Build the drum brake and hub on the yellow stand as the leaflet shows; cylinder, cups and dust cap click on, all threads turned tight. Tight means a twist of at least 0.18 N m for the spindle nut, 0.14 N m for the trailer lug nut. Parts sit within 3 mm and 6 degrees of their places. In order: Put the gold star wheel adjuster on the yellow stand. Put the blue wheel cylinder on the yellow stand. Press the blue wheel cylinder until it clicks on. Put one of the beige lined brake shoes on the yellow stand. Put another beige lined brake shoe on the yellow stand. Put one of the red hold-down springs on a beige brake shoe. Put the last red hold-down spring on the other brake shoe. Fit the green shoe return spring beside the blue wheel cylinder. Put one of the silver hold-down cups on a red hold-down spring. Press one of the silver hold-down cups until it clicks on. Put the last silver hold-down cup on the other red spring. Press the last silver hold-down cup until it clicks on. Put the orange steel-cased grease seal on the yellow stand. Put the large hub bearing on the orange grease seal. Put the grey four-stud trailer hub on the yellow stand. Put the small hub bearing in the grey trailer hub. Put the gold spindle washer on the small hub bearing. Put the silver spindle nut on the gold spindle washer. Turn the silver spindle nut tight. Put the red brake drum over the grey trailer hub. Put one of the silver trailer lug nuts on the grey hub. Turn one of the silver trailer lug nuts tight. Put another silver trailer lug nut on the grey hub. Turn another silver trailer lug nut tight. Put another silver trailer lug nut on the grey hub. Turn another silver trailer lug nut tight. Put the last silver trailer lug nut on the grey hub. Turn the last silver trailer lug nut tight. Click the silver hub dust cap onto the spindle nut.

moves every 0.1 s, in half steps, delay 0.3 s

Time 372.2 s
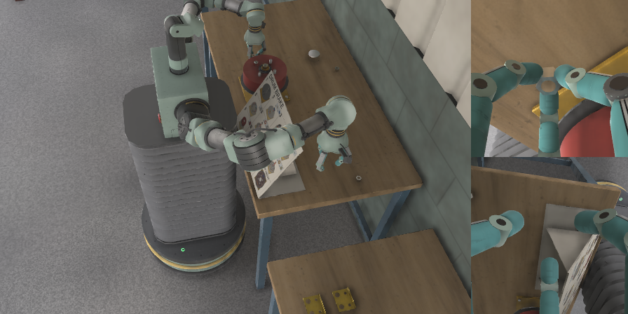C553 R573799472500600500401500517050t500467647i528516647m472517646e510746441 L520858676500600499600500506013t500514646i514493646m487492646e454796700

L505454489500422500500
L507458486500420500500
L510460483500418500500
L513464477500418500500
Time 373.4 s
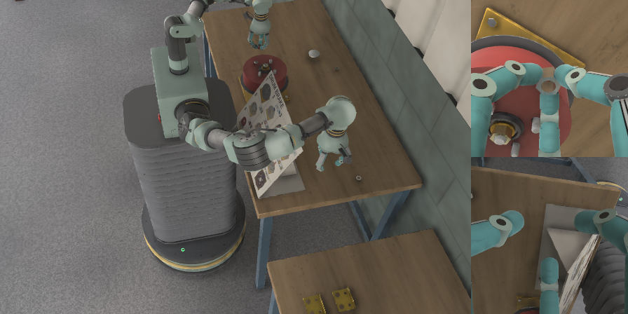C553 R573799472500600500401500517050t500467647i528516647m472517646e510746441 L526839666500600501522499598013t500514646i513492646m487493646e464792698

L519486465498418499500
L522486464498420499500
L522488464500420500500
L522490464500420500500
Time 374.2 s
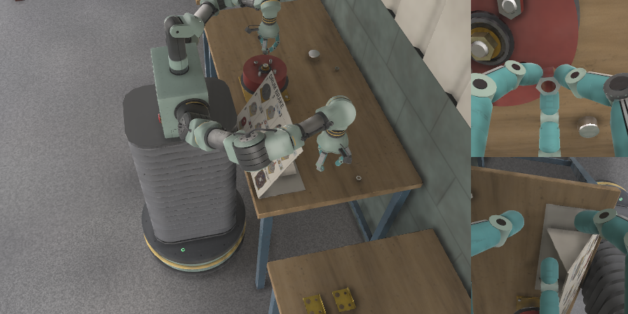C553 R573799472500600501401500517050t500467647i528516647m472516646e509746441 L534835653500600500427500569013t500514646i513492646m487493646e480795693

L511514481500452500500
hold
L499502497
hold
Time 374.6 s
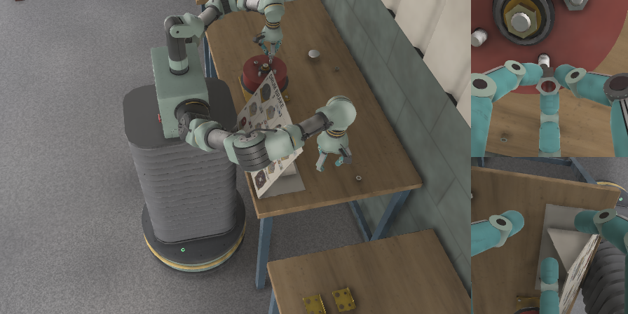C553 R573799472500600501401500517050t500467647i528516647m472517646e509746441 L537837649499600500407499536013t500514646i513492646m487493646e484798690

hold
hold
hold
L497508501501490498500
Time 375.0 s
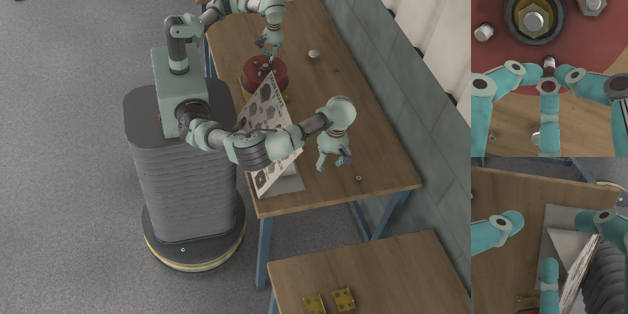C553 R573799472500600501401500517050t500467647i528516647m472517646e509746441 L538838648499600500405499530013t500514646i513492646m487493646e486800690

L496518500499480497500
L496528500499478497500
L497530501
L497522501500492500500
hold
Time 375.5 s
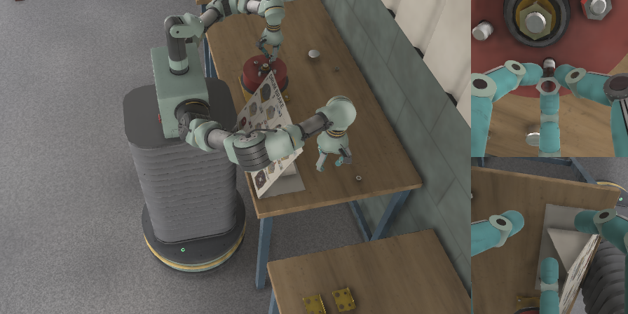C553 R573799472500600501401500517050t500467647i528516647m472517646e509746441 L538840648500600500402500522013t500514646i513492646m487493646e485803690

hold
hold
L497498501501536498500
L497498501501572498500
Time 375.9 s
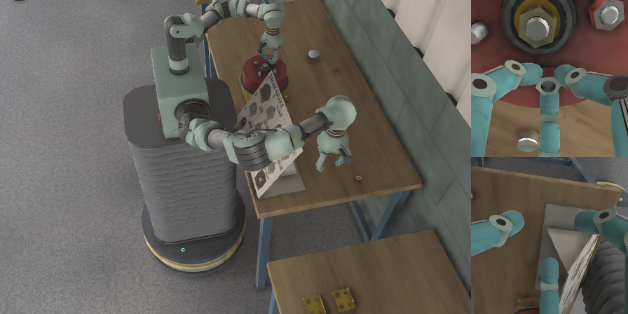C553 R573799472500600501401500517050t500467647i528516647m472517646e509746441 L538843648500600500402500518013t500514646i513492646m487493646e484805690

L499498502500608500500
L499498502502626501500
L499498502502636501500
L499498502500640500500
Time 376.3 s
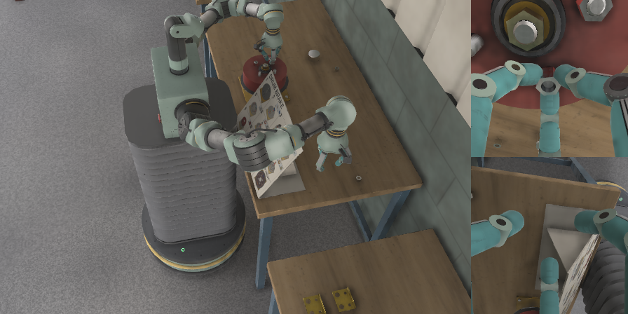C553 R573799472500600501401500517050t500467647i528516647m472517646e509746441 L538843648501600500409501542013t500514646i513492646m487493646e484804690

L500498500500640500500
L500498500500640500500
L500498500501640498500
L500498500501640498500
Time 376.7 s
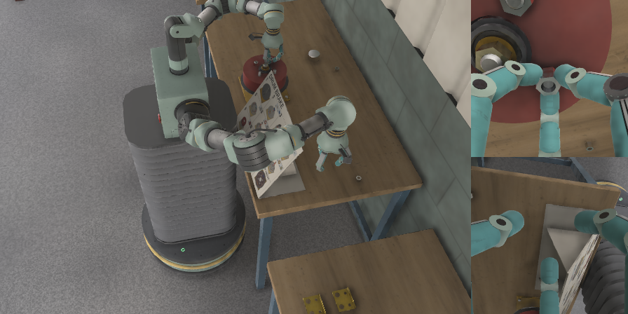C553 R573799472500600501401500517050t500467647i528516647m472517646e509746441 L538843648500600500467500594013t500514646i513492646m487493646e483799691

L498498499500642500500
L498498499502642501500
L498498499502642501500
L498498499501640498500
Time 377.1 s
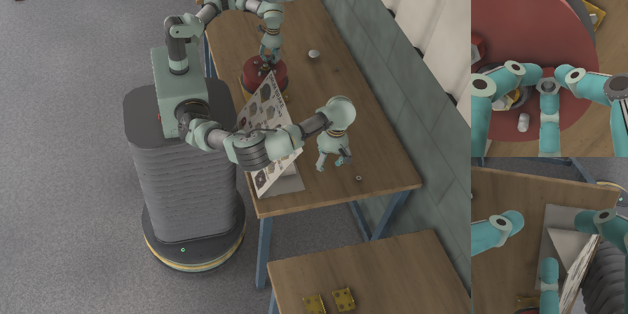C553 R573799472500600501401500517050t500467647i528516647m472517646e509746441 L538844648501600500548500588013t500514646i513492646m487493646e483794691

L498498499501640498500
L498498499500640500500
L498498499502642501500
L498498499502642501500
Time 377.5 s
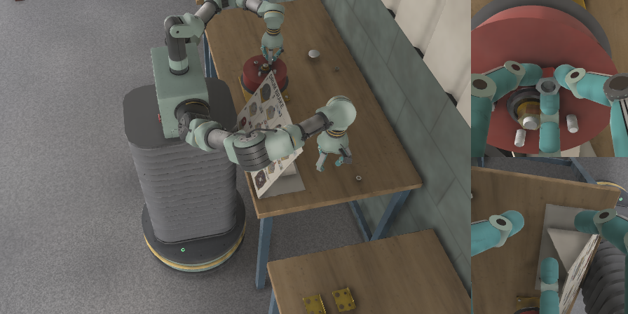C553 R573799472500600501401500517050t500467647i528516647m472517646e510746441 L538844648501600500597499523013t500514646i513492646m487493646e482790691

L498498499501642498500
L498498499500640500500
L497498501500640500500
L497498501500640500500
